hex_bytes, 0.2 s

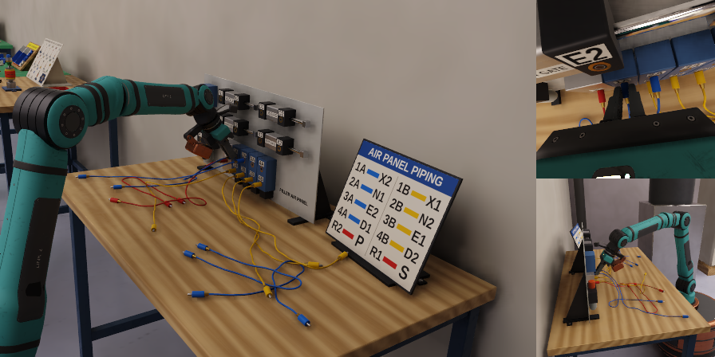R -97 489 1662, 46 83 32, 57 0 -82, 13. Base. Camera 617, 2 32 95, 100 -5 0

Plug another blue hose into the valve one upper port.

7FD8037FA8048087FCC8E7FC7FF802
